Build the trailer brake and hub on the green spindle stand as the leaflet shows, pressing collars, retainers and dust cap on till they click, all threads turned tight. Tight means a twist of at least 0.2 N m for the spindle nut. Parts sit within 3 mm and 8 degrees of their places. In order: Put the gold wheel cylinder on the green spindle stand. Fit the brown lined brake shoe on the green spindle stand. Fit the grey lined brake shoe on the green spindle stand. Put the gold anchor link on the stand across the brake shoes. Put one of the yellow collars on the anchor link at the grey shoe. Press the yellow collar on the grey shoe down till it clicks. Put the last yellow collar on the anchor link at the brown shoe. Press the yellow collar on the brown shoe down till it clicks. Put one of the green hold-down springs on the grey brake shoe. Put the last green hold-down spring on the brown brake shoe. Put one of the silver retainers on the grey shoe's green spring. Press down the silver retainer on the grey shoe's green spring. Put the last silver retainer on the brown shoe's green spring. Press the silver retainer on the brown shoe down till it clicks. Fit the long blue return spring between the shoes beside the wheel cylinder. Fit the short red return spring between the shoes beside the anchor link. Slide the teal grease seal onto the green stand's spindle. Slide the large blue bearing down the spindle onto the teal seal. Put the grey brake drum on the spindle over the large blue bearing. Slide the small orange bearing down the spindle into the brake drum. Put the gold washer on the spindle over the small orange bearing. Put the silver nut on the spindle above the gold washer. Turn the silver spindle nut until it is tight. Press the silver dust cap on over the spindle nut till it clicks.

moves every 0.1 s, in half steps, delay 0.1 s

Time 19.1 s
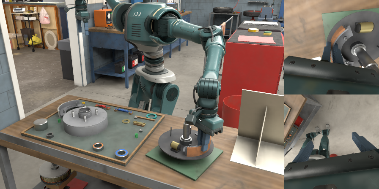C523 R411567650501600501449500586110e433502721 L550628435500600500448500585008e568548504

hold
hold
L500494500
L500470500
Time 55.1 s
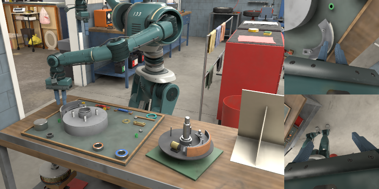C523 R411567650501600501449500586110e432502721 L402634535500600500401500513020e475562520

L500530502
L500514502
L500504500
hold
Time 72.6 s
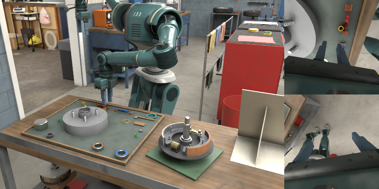C523 R411567650501600501449500586110e433502721 L455630535499600498559502581029e519564497

L415512566502498500500
L415512564500498500500
L417510564500498500500
L420510559502498500500
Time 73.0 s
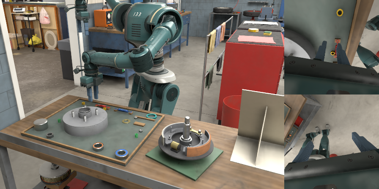C523 R411567650501600501449500586110e433502721 L436633550500600499557501582029e496570506

L441516545
L463522526
L483516512
hold
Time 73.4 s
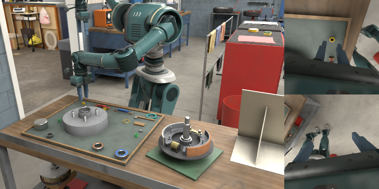C523 R411567651501600501449500586110e433502721 L423636560500600500557500582029e483572516

hold
hold
L502520498498498500500
L502538498
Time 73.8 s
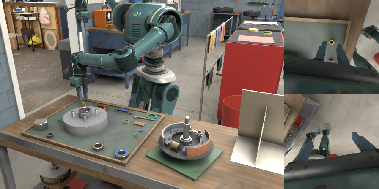C523 R411567650501600501449500586110e433503721 L422637561500600500557500582029e483573516

L502536500
L500524500
L500514500
hold
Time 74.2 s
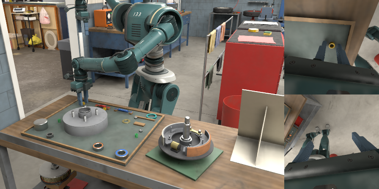C523 R411567650501600501449500586110e433503721 L423644560500600499556500583029e483576518

hold
L500504500500500500471
hold
hold
hold
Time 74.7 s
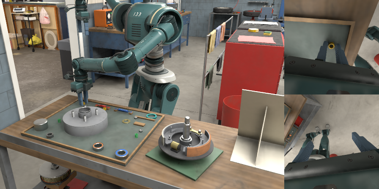C523 R411567651501600500449500586110e433503721 L423644561500600500556500583019e483576518

hold
hold
L500502496
L511486487
L527470475
